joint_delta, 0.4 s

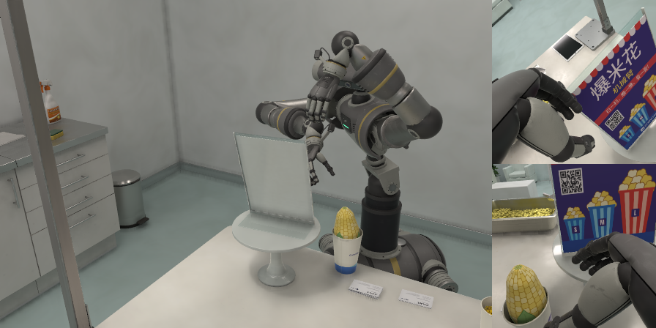R joints 107 2 -87 116 -131 53 -67, 397 278 281, -35 62 -70, 87 50 1, 72, tips 12 -3 104, 18 81 105, 3 82 105, -10 82 102, -24 82 89. L joints 1 111 63 92 96 -109 57, 482 424 543, -3 -23 -97, -79 -59 16, 28, tips 13 -19 104, 17 -60 105, 4 -60 105, -10 -60 102, -23 -62 92. Torso joints 205. Camera 919 1627 930, -18 -91 -38, -98 20 -4

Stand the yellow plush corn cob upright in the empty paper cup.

R504535505525518495487500t500500500i500500500m500500500r500501500l500500500 L500500500500500500500501t500500500i500500500r500501500l500500500
